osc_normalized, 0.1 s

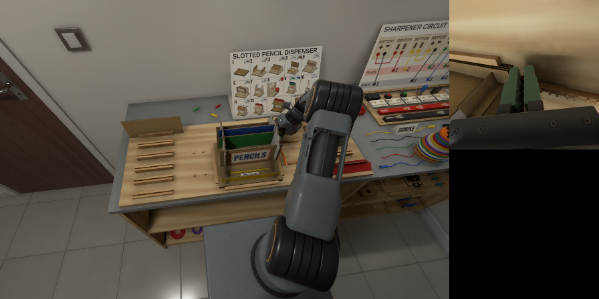R 547 -153 47, 0 43 -90, 1 -90 -43, 6. Base. Head -8 55. Camera 12 156 753, 57 -8 -82, -14 -99 0

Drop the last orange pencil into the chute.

[-0.001, 0.009, 0.117, -0.004, -0.024, 0.084, 1.00, 0.000, 0.000, 0.000, 0.000, 0.000]
